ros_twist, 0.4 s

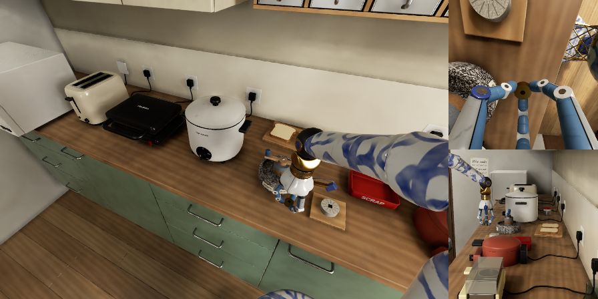R 422 174 65, 0 -1 -100, -95 32 0, 23, tips 0 -20 146, 17 9 145, -16 9 145. Base. Camera 13 191 628, 64 35 -69, 48 -88 0

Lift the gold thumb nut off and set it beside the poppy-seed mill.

twist: {linear: {x: -0.001, y: 0.000, z: -0.104}, angular: {x: 0.01, y: 0.00, z: -0.28}}
gripper: {position: 0.008}
thumb: {thumb_x: 0.000, thumb_y: 0.000, thumb_z: 0.000}
index: {index_x: 0.000, index_y: 0.000, index_z: 0.000}
middle: {middle_x: 0.000, middle_y: 0.000, middle_z: 0.000}
cmd_vel: {linear: {x: 0.000, y: 0.000}, angular: {z: 0.000}}
